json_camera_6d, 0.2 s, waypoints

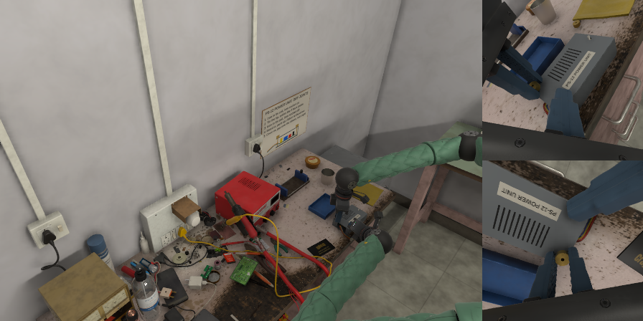R 405 238 1450, 0 81 59, -19 58 -80, 17. L 453 263 1415, -14 -10 98, 76 63 17, 0. Base. Camera 1095, 0 -81 -59
{"right": {"position": [0.405, 0.238, 1.450], "rotation": [0.982, 0.113, -0.148, -0.186, 0.576, -0.796], "gripper": 0.017}, "left": {"position": [0.453, 0.263, 1.415], "rotation": [0.634, -0.773, 0.009, 0.760, 0.625, 0.175], "gripper": 0.000}, "base": [0.000, 0.000, 0.000]}

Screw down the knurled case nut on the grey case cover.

{"right": {"position": [0.405, 0.238, 1.450], "rotation": [0.835, 0.325, -0.445, -0.550, 0.491, -0.675], "gripper": 0.014}, "left": {"position": [0.452, 0.268, 1.419], "rotation": [0.633, -0.774, 0.015, 0.761, 0.626, 0.170], "gripper": 0.000}, "base": [0.000, -0.001, 0.000]}
